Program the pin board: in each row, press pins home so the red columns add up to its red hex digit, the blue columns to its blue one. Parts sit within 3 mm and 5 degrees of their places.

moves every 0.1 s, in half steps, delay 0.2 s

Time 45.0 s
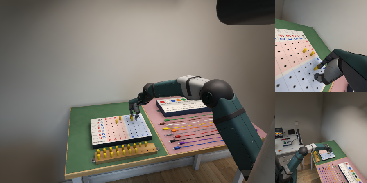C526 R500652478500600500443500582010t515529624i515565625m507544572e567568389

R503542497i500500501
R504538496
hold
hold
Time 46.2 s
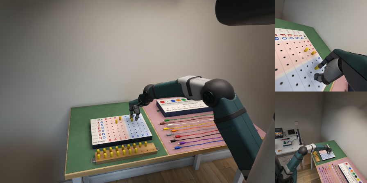C526 R501651475500600500442500582011t515529624i515566626m507544574e568566386

R504494415500492500500
R506498403499490499500
R506500400499488499500
R505500398499488499500
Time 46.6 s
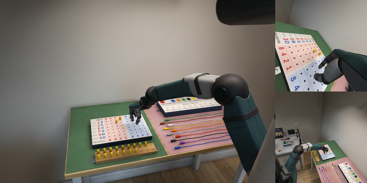C526 R502649460500600501438499579011t515529624i515565626m507544574e571559378

R505500398499488499500
R505502398500488500500
R503508408499488501500
R501516424499490499500
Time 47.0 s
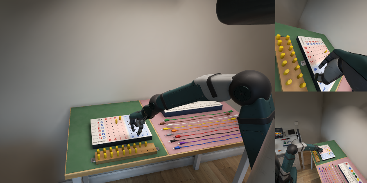C526 R503649438500600501431500573010t515529624i515565626m507544574e577552366

R500530446499492499500
R500538465
R499536482499498499500
R499528493
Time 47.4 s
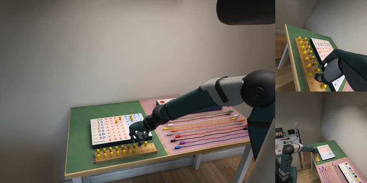C526 R504655423500600500426500567010t515529624i515565626m507544574e580549359

R499516499500500500500
R499506499
R500502500
R500502500
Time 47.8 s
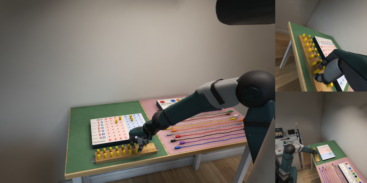C526 R504659422500600500426500567010t515529624i515565626m507544574e578550360

hold
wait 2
R500502500t500504500i500493499
R500504500
Ri501494499
